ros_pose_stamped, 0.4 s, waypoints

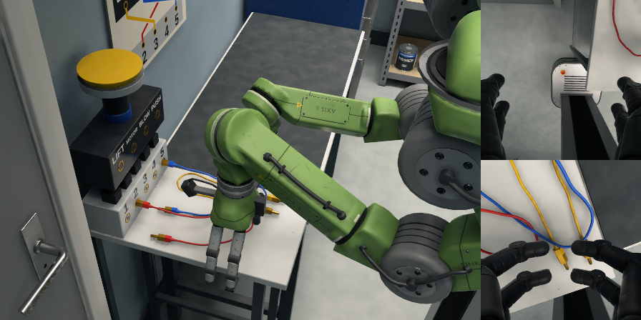R 384 -122 53, 0 0 -100, -40 -92 0, 22, tips 19 -19 131, 18 19 131, -18 18 131, -18 -19 131. L 357 152 187, 0 0 -100, 0 -100 0, 126, tips 18 74 147, 18 -74 147, -18 -74 147, -18 74 147. Base. Camera 185 722 932, 21 -71 -67, -95 -30 3
right_pose: {position: {x: 0.3838, y: -0.1223, z: 0.0535}, orientation: {x: 0.979, y: -0.204, z: -0.002, w: 0.000}}
right_gripper: {position: 0.0216}
right_thumb: {thumb_x: 0.0186, thumb_y: -0.0190, thumb_z: 0.1306}
right_index: {index_x: 0.0184, index_y: 0.0187, index_z: 0.1305}
right_middle: {middle_x: -0.0184, middle_y: 0.0184, middle_z: 0.1308}
right_ring: {ring_x: -0.0184, ring_y: -0.0188, ring_z: 0.1307}
left_pose: {position: {x: 0.3572, y: 0.1516, z: 0.1872}, orientation: {x: 1.000, y: 0.000, z: 0.000, w: 0.001}}
left_gripper: {position: 0.1261}
left_thumb: {thumb_x: 0.0184, thumb_y: 0.0740, thumb_z: 0.1466}
left_index: {index_x: 0.0184, index_y: -0.0741, index_z: 0.1465}
left_middle: {middle_x: -0.0184, middle_y: -0.0741, middle_z: 0.1465}
left_ring: {ring_x: -0.0184, ring_y: 0.0741, ring_z: 0.1465}
base: {forward: 0.0000, left: 0.0000, turn_left: 0.000}

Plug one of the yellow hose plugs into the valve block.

right_pose: {position: {x: 0.3926, y: -0.1300, z: 0.0475}, orientation: {x: 0.999, y: -0.054, z: 0.004, w: -0.002}}
right_gripper: {position: 0.0218}
right_thumb: {thumb_x: 0.0186, thumb_y: -0.0187, thumb_z: 0.1314}
right_index: {index_x: 0.0184, index_y: 0.0193, index_z: 0.1309}
right_middle: {middle_x: -0.0184, middle_y: 0.0183, middle_z: 0.1308}
right_ring: {ring_x: -0.0184, ring_y: -0.0186, ring_z: 0.1308}
left_pose: {position: {x: 0.3578, y: 0.1524, z: 0.1868}, orientation: {x: 1.000, y: 0.000, z: 0.000, w: 0.000}}
base: {forward: 0.0005, left: 0.0001, turn_left: 0.000}
